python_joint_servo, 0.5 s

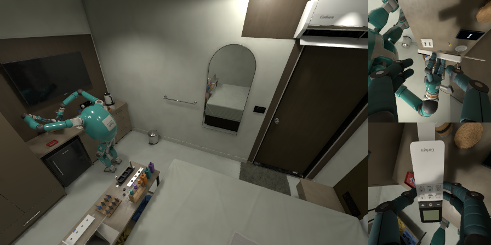R joints 135 42 -109 95 119 -32 148, 527 93 212, 21 51 -83, 25 -85 -46, 44, tips 0 -30 145, 12 31 146, -12 31 146. L joints 94 64 -50 67 -48 100 16, 534 195 290, -27 -68 -68, 94 -33 -5, 66, tips 0 42 146, 12 -40 147, -12 -40 147. Torso joints 431. Base. Camera -1501 1485 1414, 12 -81 -57, -99 -16 2
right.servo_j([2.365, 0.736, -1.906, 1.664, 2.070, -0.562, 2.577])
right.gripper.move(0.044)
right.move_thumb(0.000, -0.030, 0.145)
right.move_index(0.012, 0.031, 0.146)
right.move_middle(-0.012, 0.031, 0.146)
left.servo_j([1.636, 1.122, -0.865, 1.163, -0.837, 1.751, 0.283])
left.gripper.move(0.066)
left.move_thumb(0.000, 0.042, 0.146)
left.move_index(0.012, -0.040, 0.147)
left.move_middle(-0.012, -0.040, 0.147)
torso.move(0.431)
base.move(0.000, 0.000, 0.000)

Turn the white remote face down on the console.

right.servo_j([2.218, 0.938, -1.703, 1.756, 2.084, -0.450, 2.292])
right.gripper.move(0.029)
right.move_thumb(0.000, -0.004, 0.136)
right.move_index(0.012, 0.008, 0.140)
right.move_middle(-0.012, 0.008, 0.140)
left.servo_j([1.509, 1.088, -0.788, 1.094, -0.636, 1.631, 0.389])
left.move_index(0.012, -0.041, 0.147)
left.move_middle(-0.012, -0.041, 0.147)
